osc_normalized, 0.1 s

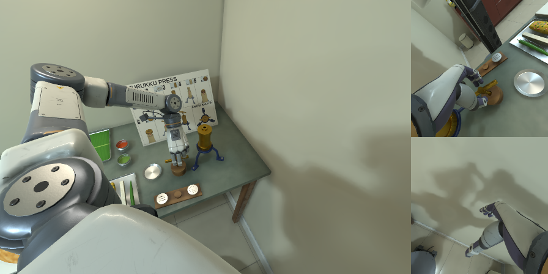R 290 -200 516, 0 0 -100, 87 -50 0, 96, tips 15 -12 123, 21 106 124, 4 106 125, -13 107 122, -28 104 102. L 370 411 94, 0 0 -100, 58 81 0, 34, tips 15 -23 124, 23 -72 125, 6 -71 125, -10 -40 66, -21 -39 59. Base. Head 39 47. Camera 112 50 684, 53 42 -74, 62 -78 0

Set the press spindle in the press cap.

[0.000, 0.000, 0.000, 0.000, 0.000, 0.000, -1.00, 0.000, 0.000, 0.000, 0.000, 0.000, 0.000, 0.000, 0.000, 0.000, 0.000, 0.000, 0.000, 0.000, 0.000, 0.000, 0.000, 0.000, 0.000, 0.000, 0.000, 0.000, 0.41, 0.000, 0.007, 0.003, 0.000, 0.006, 0.003, 0.000, 0.000, 0.000, 0.000, 0.000, 0.000, 0.000, 0.000, 0.000, 0.000, 0.000, 0.000, 0.000, 0.000]
